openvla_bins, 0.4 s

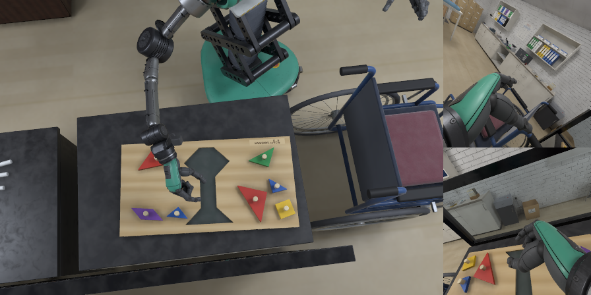R -68 132 1183, 76 39 52, -26 92 -30, 27, tips 15 17 124, 15 75 125, 6 43 74, -11 40 66, -22 39 59. L 593 -444 1232, -24 97 -7, -96 -23 16, 96, tips 15 12 123, 21 -106 124, 4 -106 125, -13 -107 122, -28 -104 102. Camera 1354, 0 -28 -96

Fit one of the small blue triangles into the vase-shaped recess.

88 173 159 141 118 162 72 128 128 128 128 128 128 128 128 128 129 128 128 128 128 129 128 128 128 128 128 128 255 128 128 128 128 128 128 128 128 128 128 128 128 128 128 128
